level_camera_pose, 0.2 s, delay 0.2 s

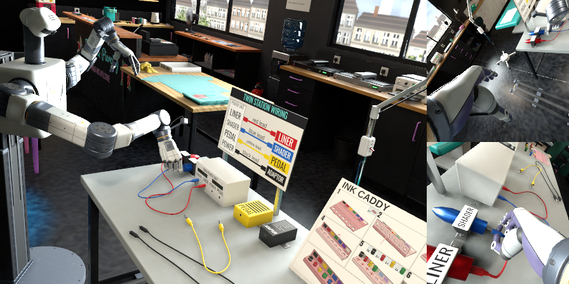R -76 706 1496, 15 97 21, 45 12 -88, 0, tips 19 35 106, 19 56 108, 7 45 62, -10 43 56, -22 41 51. L -382 404 1901, 0 100 0, -100 0 6, 96, tips 15 12 123, 21 -106 124, 4 -106 125, -13 -107 122, -28 -104 102. Base. Camera 726, 4 35 94, 99 -11 0
R481676624515597521545512412000t500500500i500500500m500500500r500500500l500500500 L404601725500600500400500506096t500500500i500500500m500500500r500500500l500500500 B500500500

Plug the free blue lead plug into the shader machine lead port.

R483676625516596521545512412000t502509496i502491495m500499501l501499501
